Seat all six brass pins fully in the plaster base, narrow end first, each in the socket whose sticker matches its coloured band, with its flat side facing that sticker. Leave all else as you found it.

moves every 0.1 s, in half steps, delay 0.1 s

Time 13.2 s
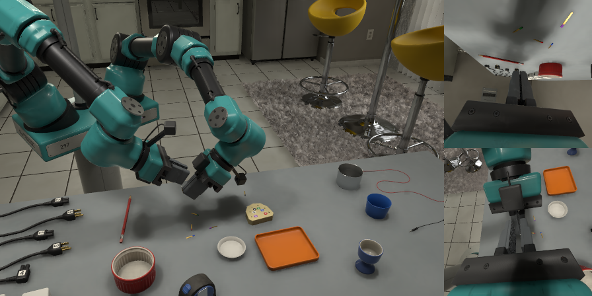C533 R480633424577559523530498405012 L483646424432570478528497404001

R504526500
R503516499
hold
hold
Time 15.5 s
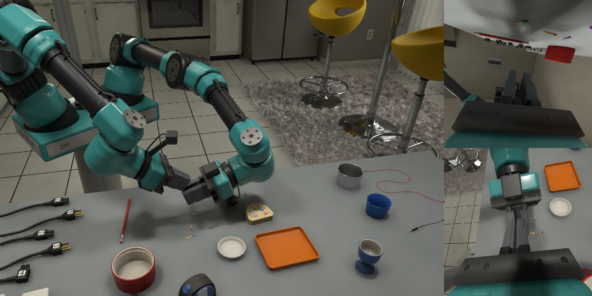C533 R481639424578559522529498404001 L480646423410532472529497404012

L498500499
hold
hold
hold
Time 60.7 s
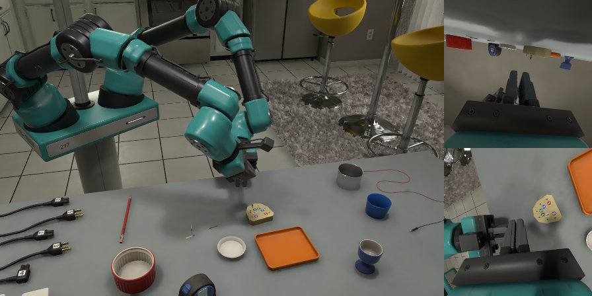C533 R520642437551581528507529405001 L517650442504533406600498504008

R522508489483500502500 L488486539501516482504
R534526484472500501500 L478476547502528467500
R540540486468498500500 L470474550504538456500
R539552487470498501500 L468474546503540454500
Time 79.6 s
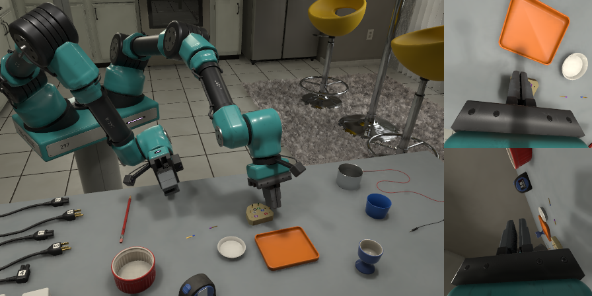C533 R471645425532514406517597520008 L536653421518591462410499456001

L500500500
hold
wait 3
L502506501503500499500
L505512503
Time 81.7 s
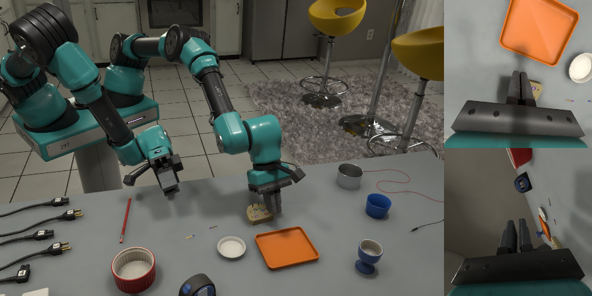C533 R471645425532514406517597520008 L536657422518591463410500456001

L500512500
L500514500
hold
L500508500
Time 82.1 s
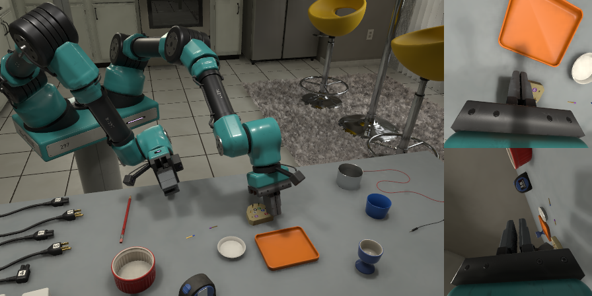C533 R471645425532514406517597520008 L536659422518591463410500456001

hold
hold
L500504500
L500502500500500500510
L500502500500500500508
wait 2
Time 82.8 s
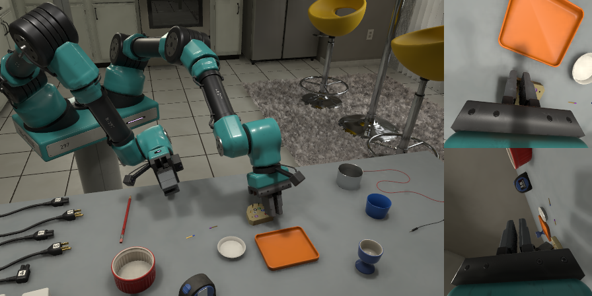C533 R471645425532514406517597520008 L537659422518591463410500456009

hold
hold
R501502498504506493504 L500490500
R502506497510514483500 L500480500
R504510497514522467500 L500478500
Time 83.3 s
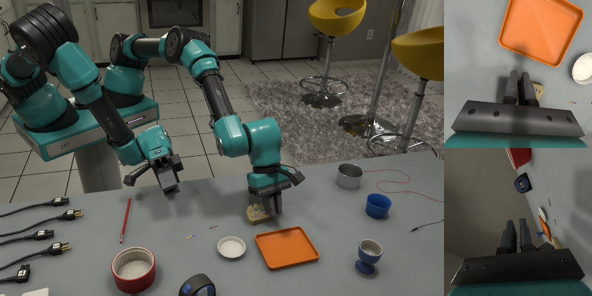C533 R471645424531514406519596521012 L536658422518591463410500456008

R506514497519530453500 L499480502500500500504
R509516496520534447500 L501476507500498504500
R511514497518536446500 L503470511498496508500
R510512499516536447500 L505468516496496511500
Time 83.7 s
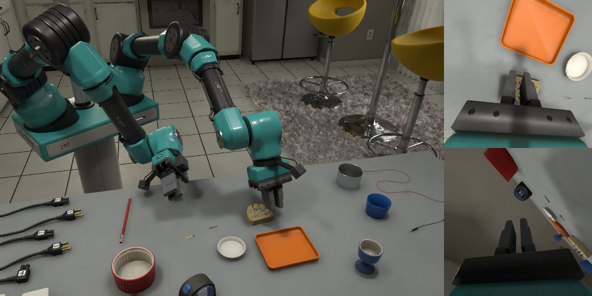C533 R473648423516519403553581525012 L536653422517591463410499456012

R510512499514538446500 L507470520497494514500
R511512497512538445500 L508472523497492514500
R514510496510538444500 L506476522497494514500
R514508496509538446500 L505476524496494516500
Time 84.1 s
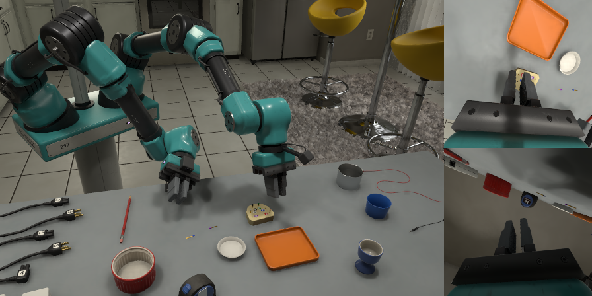C533 R475651422497527404587549511012 L538647426510591461413489451012

R515508494507540447500 L507478524497492517500
R515506494505540446500 L508478527496492516500
R513506493502540446500 L508480527496494516500
R514504492501542445500 L508480527497494514500
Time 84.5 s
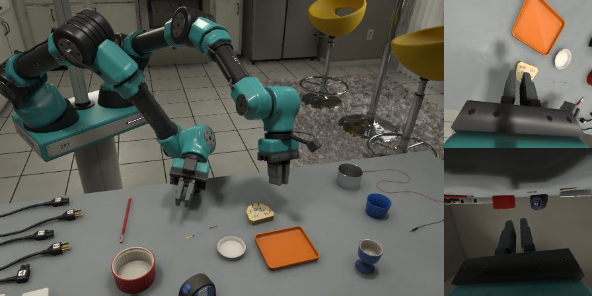C533 R478652421483535408598515488012 L539642431503591459417479448012

R514504492500544447500 L507480524498494512500
R514502492499544449500 L505486519498496508500
R513502489499544449500 L504492514499498506500
R511502488499544449500 L499496506
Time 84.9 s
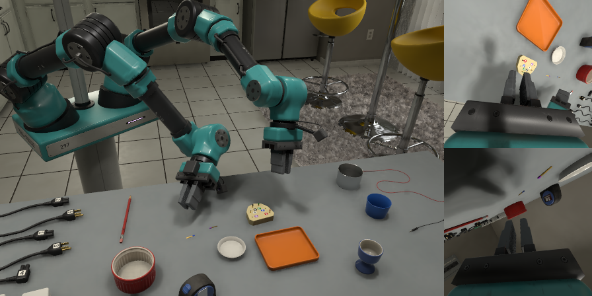C533 R481653419469546417583471453012 L541638437496590456423469445012

R510502487496546450500
R510500487495548451500
R508500486494548453500
R505498487493548455500
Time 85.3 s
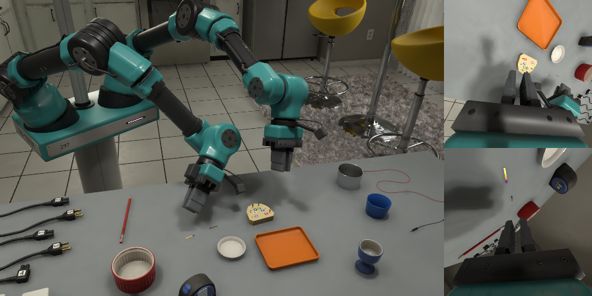C533 R483654416461557428545443431012 L541637438494590456423468445012

R505500487494546458500
R502500492497530473500
R501500498
hold
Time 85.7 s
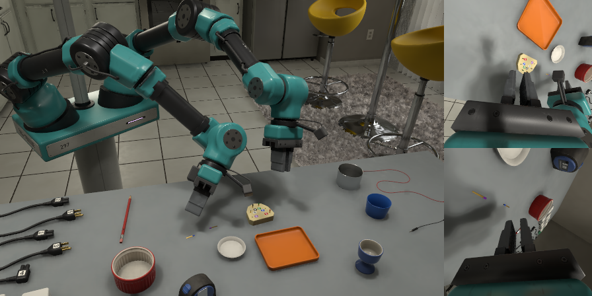C533 R484654414458566438504433426012 L541637438494590456423468445012

hold
R499500493495522481500 L502500501
R502498485491544463500 L503500499
R500500484492552457500
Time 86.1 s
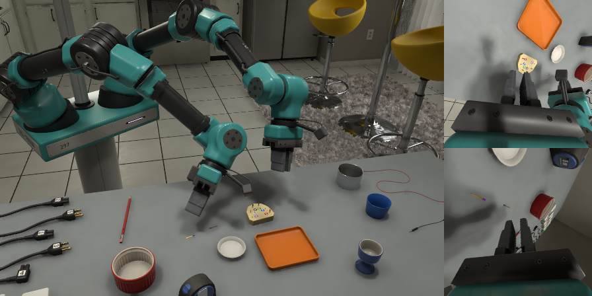C533 R484653413457568440494432427012 L541637438494590456423468445012

R499500486494554458500 L500502500
R496500486494554462500
R498502487494554462500
R495502488494556462500
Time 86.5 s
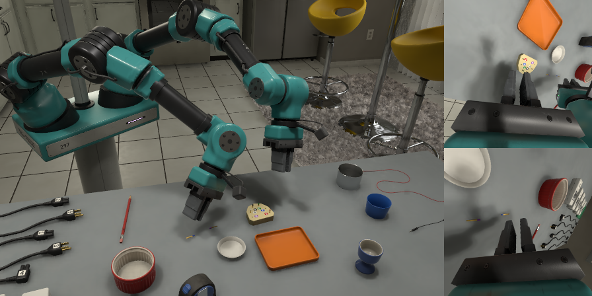C533 R484653410458578453446437444012 L541638438494590456423468445012

R492502489493558464500
R492504489494560465500
R494506490496558466500
R493506492496558466500
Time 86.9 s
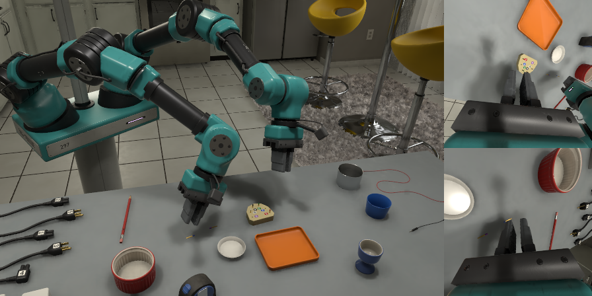C533 R483654407463587466413455479012 L541637438494590456423468445012

R492508493497558469500
R490510494500562470500
R491510495499562472500
R492510498501562473500
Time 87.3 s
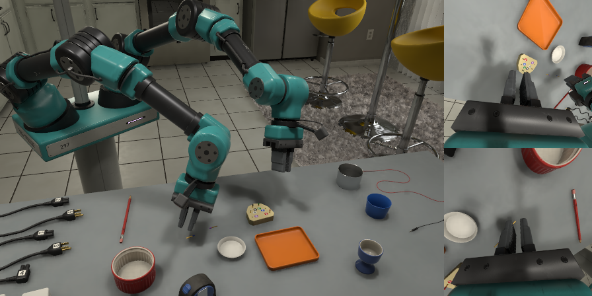C533 R481656406473594479405478523012 L541637438494590456423468445012

R493512501503560474500
R493514501503560474500
R495514502505562475500
R495516502508562477500
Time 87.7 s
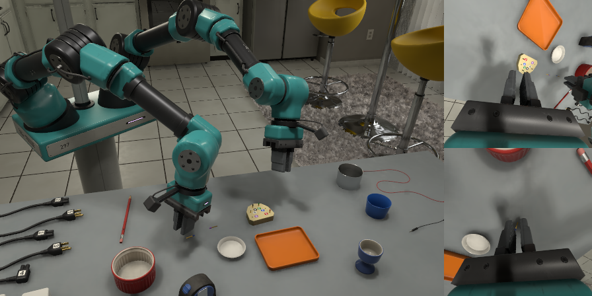C533 R479659406485598490424495564012 L541637438494590456423468445012

R496518503508556482500
R497522501505538487500
R500522500502518492500
R499514497
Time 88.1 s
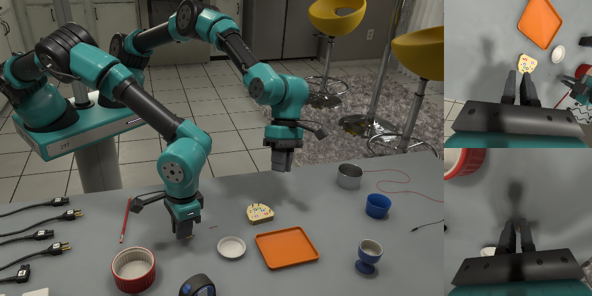C533 R478663406497600498455500589012 L541637438494590456423468445012

hold
R500500500500500500500
hold
hold
R500508500502498501500
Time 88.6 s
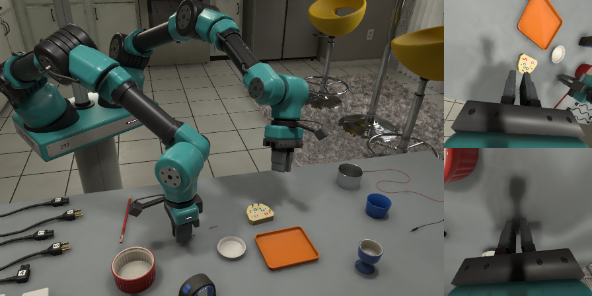C533 R478665406498600499457500590012 L541637438494590456423468445012

R502514501502496501500
R500514500
R500510500
R500508500
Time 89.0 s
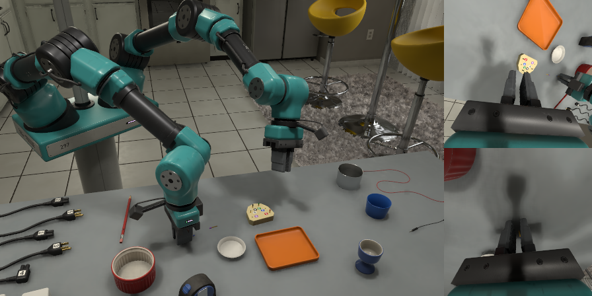C533 R478667406498600499456500590012 L541637438494590456423468445012

R502506501
R500506500500500500488
hold
hold
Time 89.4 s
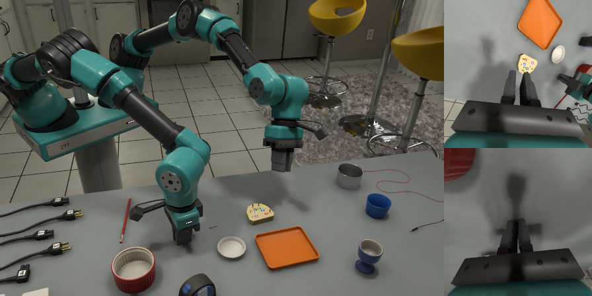C533 R479668405498600499456500590002 L541637438494590456423468445012

hold
hold
hold
R499496502 L488500498495504504500
R501484503 L473500494491510509500
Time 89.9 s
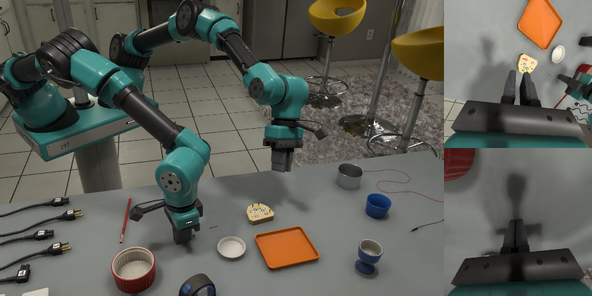C533 R478668406498600499456500590000 L541637438494590456423468445012

R502472505504500500500 L456500492487520516500
R503468511513502498500 L443500491481530522500
R504468523529506493500 L439500491478534527500
R506468535546506491500 L440500489477534529500
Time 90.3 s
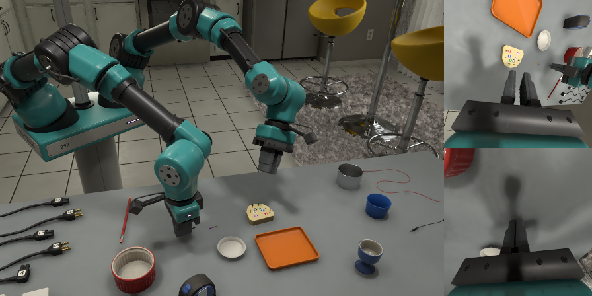C533 R479662408499600507457494590000 L530638436474582449420452463012

R508472543556508490500 L440502489476536528500
R510478549561508488500 L442502493475536529500
R509482550561508488500 L442502493475536529500
R510482551561508488500 L440504492475536529500
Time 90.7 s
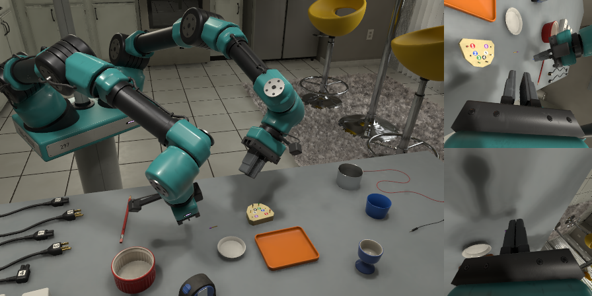C533 R481656417509588546461461583000 L517638434445564446427432494012

R511482554561508488500 L441504495476536528500
R510484556564508488500 L442506498476536528500
R511484559561508488500 L440508497477536529500
R509486558553508491500 L444512498479532525500
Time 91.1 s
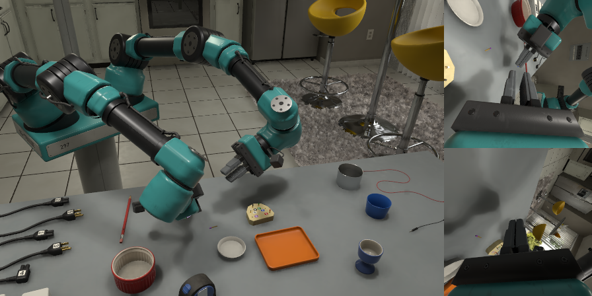C533 R483652430520558579460431560000 L504639433421541455445421526012

R507488545541506493500 L456512501487520516500
R506490531525504496500 L470510501
R503496515513502498500 L486506501498502503500
hold
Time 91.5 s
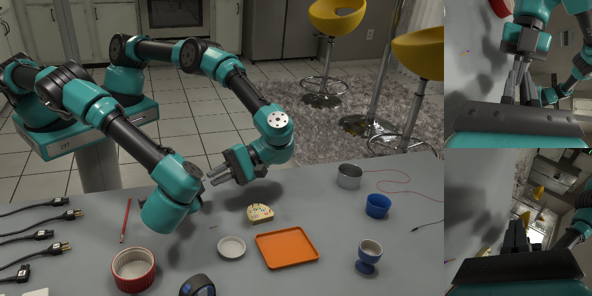C533 R485650438525536590459420544000 L496641433412530463456419538012

hold
R500500500
L500500500
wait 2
L493502501501502498500
L486504504
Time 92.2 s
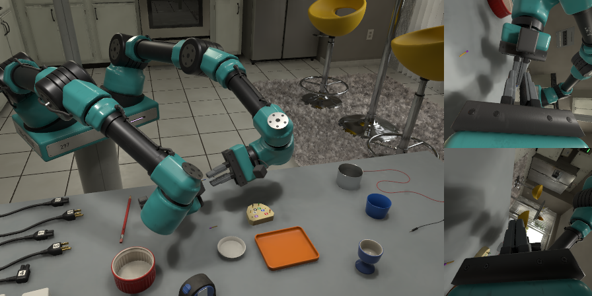C533 R485650439526534590458420542000 L495641433412529463457418539012

L485506503
L487508502
hold
hold
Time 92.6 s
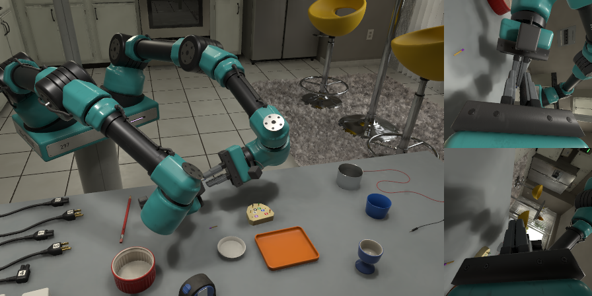C533 R485650439526534590458420542000 L493643433412530464457419539012

hold
L500500500500500500488
hold
hold
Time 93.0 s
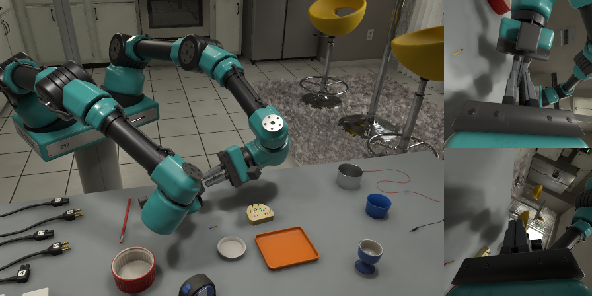C533 R485650439526534590458420542000 L492643434412530463457419539004

hold
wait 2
R500500500500500500510
R500500500500500500509
hold
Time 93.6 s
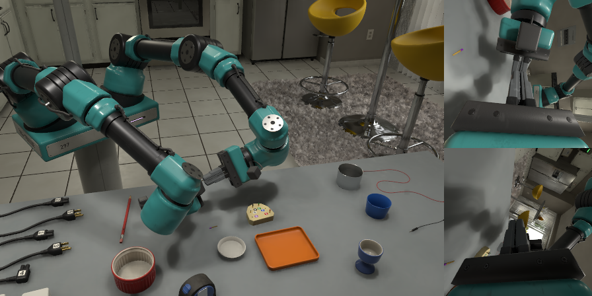C533 R485650439526534590459420543000 L492643434412530464457419539001

hold
R497498496 L503498499
R494498490 L509494500
R494496483497498496500 L519492499501498498500
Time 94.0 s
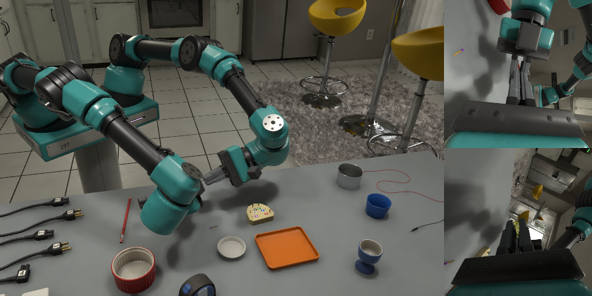C533 R485650438526534590458420543009 L493643433412530464457419539001

R495496481493496492500 L528494495503494495500
R499498481485492482503 L539498492509482484500
R506500481472488468500 L551500490516466470500
R510498483462484461500 L559502489520456463500
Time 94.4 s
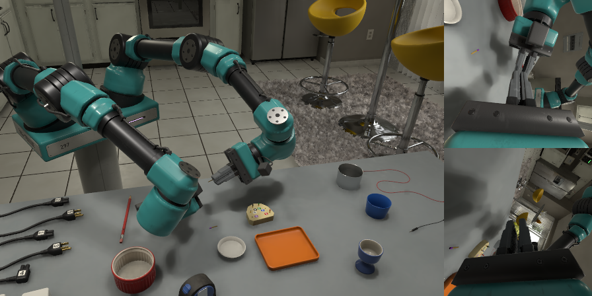C533 R484649434525540588448429547012 L500642432419539457446421530001

R510498483460482457500 L559504489522454460500
R511500483462482458500 L558508491523452458500
R512500486462482458500 L558510491524452456500
R515498485460482457500 L558512491524452456500
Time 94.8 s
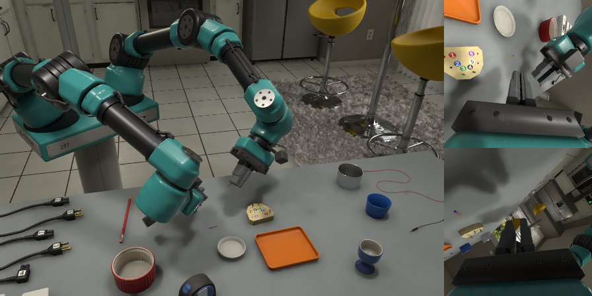C533 R486649430530556577424465555012 L513643430453567443421439494001

R515498485460482457500 L553512491523454458500
R514496487460482457500 L548512492521456462500
R514494487461482460500 L541510493517462466500
R516494488464484462500 L535512494515466469500
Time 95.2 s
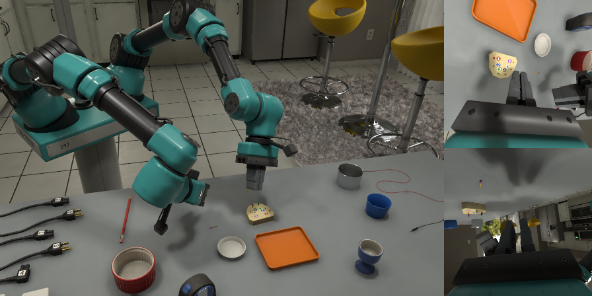C533 R490649427540566563412508547012 L525645428494584446415467458001

R515496490466484463500 L531512494513470473500
R515494490464484462500 L527514492514472476500
R515492490466484463500 L526518494514472476500
R514492492468486466500 L524522495512472475500
